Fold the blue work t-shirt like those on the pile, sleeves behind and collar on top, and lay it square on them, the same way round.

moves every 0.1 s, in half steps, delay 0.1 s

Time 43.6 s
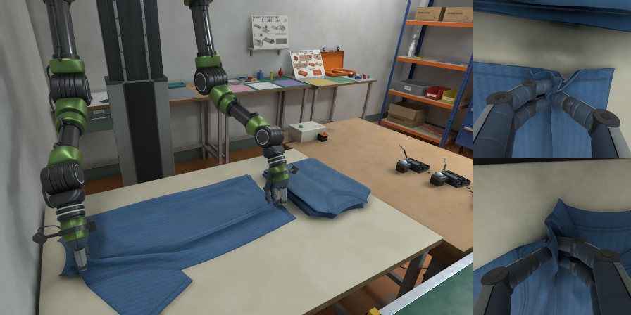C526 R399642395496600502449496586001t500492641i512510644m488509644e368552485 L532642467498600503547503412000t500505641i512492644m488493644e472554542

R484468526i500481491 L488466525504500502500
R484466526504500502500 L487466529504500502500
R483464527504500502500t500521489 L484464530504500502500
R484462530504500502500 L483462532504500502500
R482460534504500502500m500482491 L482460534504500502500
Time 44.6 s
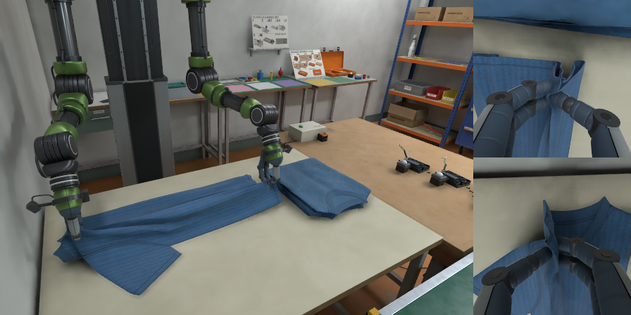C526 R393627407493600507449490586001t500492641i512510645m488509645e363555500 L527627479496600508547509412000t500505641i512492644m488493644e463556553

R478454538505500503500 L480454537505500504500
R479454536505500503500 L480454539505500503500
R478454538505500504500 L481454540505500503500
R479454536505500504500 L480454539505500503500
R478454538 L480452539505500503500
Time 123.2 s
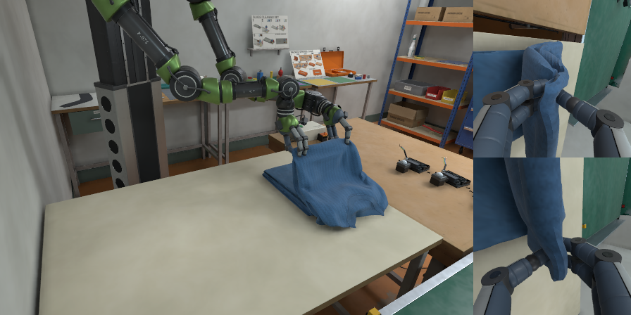C526 R553605487533572438534430437002t500492641i512511645m488512645e454548498 L601605513533572439534430437004t500510642i512489644m488490644e494559576

R484524526 L484522526503500499500
R480526528502500501500 L483526527
R479528530 L479528530502500501500
R479530532504500500500 L479530532502500501500i500519491
R478532534 L478530534
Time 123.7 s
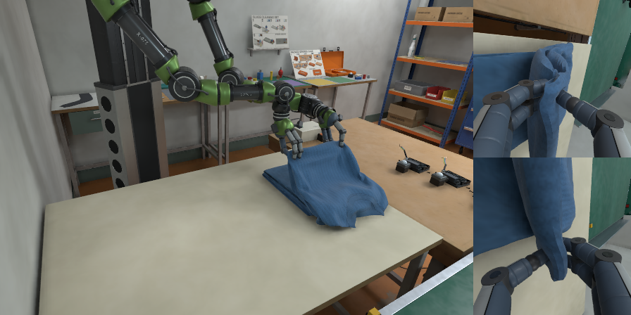C526 R550610492532572439534431436002t500492641i512511645m488512645e453548500 L598610518533572439534431436004t500510642i512489645m488490644e491560577

R477532536 L480532535502500501500
R477532536502500501500 L477532536504500502500
R477534536 L476534537
R476536537504500502500 L476534537
R478536538 L476536537502500501500
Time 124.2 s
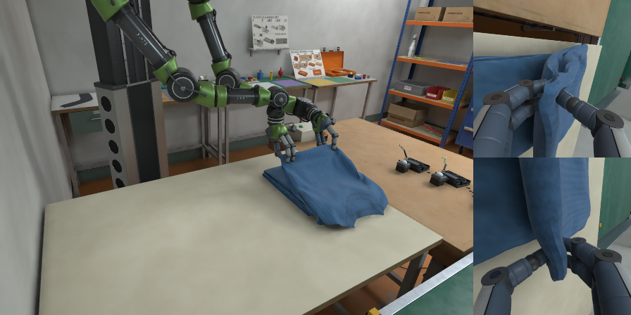C526 R546617500532573440535432435002t500492641i512511645m488511645e451550502 L594617526532574441535432435004t500510642i512489645m488490644e488562580

R476536537504500502500 L478536538
R477534540 L475534539504500502500
R476534537 L476534537
R476532537504500502500 L476532537
R477532536 L479532536502500501500
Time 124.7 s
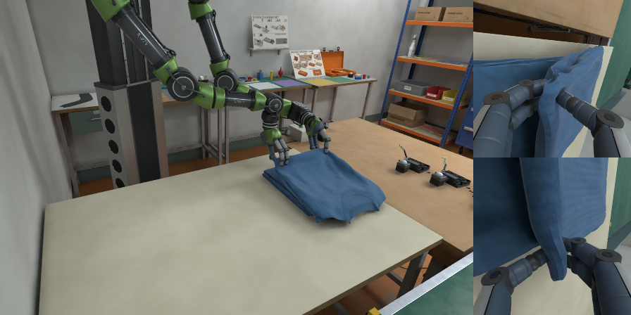C526 R541626509531575441535434434002t500492641i512511645m488511645e450550506 L590626534532575442536434434004t500510642i512489645m488489644e485563582

R478532534 L480532535502500501500
R480530533 L480530533
R481526531503500499500 L481524531504500502500
R482520529 L480520528
R482516525504498502500 L482516525
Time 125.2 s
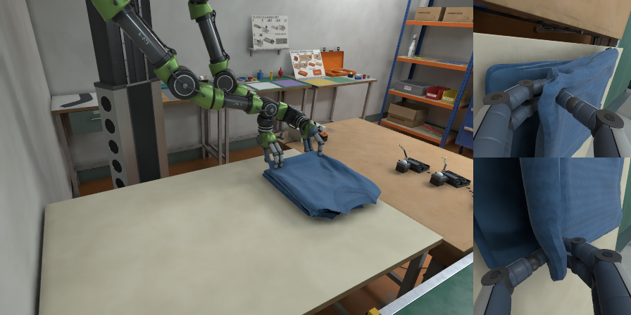C526 R538632515531576442536435433002t500492641i512511645m488511645e450549508 L587632541531576443536435433004t500510642i512489645m488489644e485563583

R483514523 L485514524
R485512522 L485512522
R487510518 L487510518502502501500
R490506513 L490506513m500519491
hold
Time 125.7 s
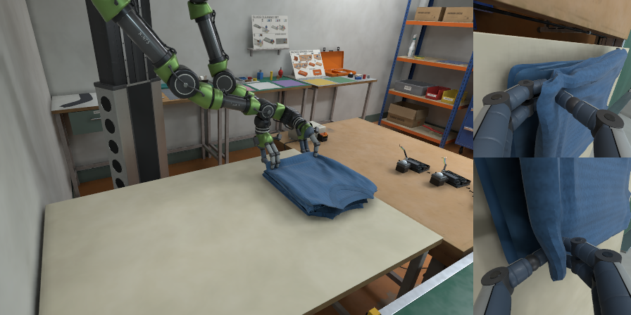C526 R536635520530577443537436433003t500491641i512512645m488512645e450549510 L584635546530577443536436432004t500510642i512489645m488489645e484563585

hold
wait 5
R497498501t500518491i500483493m500482492 L497498501t500481490i500517492m500517492
R496498503t500507497i500493497m500492496 L496496503t500492497i500507497m500507497
R496496505502502501500t500492503i500505501m500505501 L496496503502498501500t500507503i500495501m500495501
R494496504t500488504i500508502m500508502 L496494505t500511504i500492502m500491502
